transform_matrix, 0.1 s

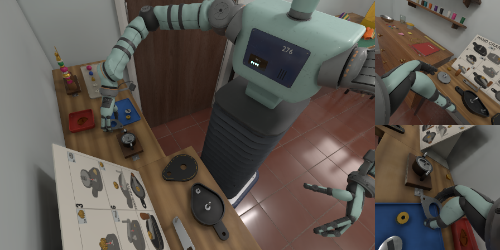R 521 -343 20, 0 0 -100, 82 57 0, 52, tips 13 8 104, 20 72 105, 5 73 105. L 340 322 154, 54 -71 -45, -72 -67 19, 81, tips 13 10 103, 18 -89 104, 3 -89 105. Base. Camera 682 184 601, -50 -42 -76, -71 70 8
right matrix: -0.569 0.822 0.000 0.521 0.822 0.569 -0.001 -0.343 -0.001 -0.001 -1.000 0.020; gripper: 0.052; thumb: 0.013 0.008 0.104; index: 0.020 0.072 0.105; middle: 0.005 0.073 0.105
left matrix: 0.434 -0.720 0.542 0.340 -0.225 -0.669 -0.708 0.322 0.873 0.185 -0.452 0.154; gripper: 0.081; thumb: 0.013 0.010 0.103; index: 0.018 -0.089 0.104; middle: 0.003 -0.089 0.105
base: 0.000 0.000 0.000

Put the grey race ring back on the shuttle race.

right matrix: -0.543 0.839 -0.001 0.521 0.839 0.543 -0.001 -0.343 0.000 -0.001 -1.000 0.033; gripper: 0.038; thumb: 0.013 0.019 0.104; index: 0.020 0.067 0.105; middle: 0.005 0.067 0.104
